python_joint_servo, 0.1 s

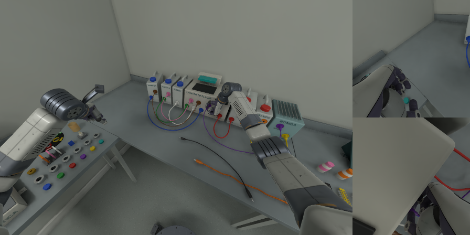R joints 58 20 -29 58 51 -88 138, 743 -193 94, 50 70 -50, -26 -43 -86, 0, tips 18 38 105, 19 58 107, 6 45 62, -10 43 56, -22 41 51. L joints 36 57 -20 123 40 -99 80, 530 340 196, 20 -21 -96, -74 -67 0, 13, tips 17 -27 106, 17 -67 107, 7 -43 74, -10 -40 66, -21 -39 59. Torso joints 714. Base. Head 0 43. Camera 133 0 581, 73 0 -68, 0 -100 0
right.servo_j([1.010, 0.347, -0.510, 1.004, 0.882, -1.537, 2.410])
right.gripper.move(0.000)
right.move_thumb(0.018, 0.038, 0.105)
right.move_index(0.019, 0.058, 0.107)
right.move_middle(0.006, 0.045, 0.062)
right.move_ring(-0.010, 0.043, 0.056)
right.move_little(-0.022, 0.041, 0.051)
left.servo_j([0.622, 0.999, -0.351, 2.152, 0.696, -1.734, 1.401])
left.gripper.move(0.013)
left.move_thumb(0.017, -0.027, 0.106)
left.move_index(0.017, -0.067, 0.107)
left.move_middle(0.007, -0.043, 0.074)
left.move_ring(-0.010, -0.040, 0.066)
left.move_little(-0.021, -0.039, 0.059)
torso.move(0.714)
base.move(0.000, 0.000, 0.000)
head.move(0.000, 0.750)

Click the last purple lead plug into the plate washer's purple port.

right.servo_j([1.020, 0.344, -0.509, 0.984, 0.880, -1.536, 2.408])
right.move_thumb(0.022, 0.064, 0.086)
right.move_index(0.026, 0.030, 0.082)
right.move_middle(0.006, 0.045, 0.063)
right.move_little(-0.021, 0.041, 0.051)
left.servo_j([0.625, 0.996, -0.354, 2.150, 0.694, -1.735, 1.400])
left.move_middle(0.007, -0.044, 0.073)
